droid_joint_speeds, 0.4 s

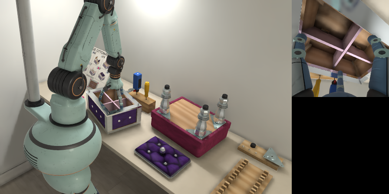R joints -14 28 132 9 14 -68, 350 105 136, 2 6 -100, 28 96 7, 142, tips 0 -94 141, 72 40 146, -71 40 147. Torso joints 321. Base. Camera -496 -825 903, 67 54 -51, 66 -75 6

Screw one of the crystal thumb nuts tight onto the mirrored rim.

[0.00, -0.08, 0.01, -0.04, 0.08, 0.04, 0.21, 0.000, 0.040, 0.002, -0.045, -0.026, 0.002, 0.041, -0.024, 0.000, 0.000, 0.000, 0.000, 0.000]
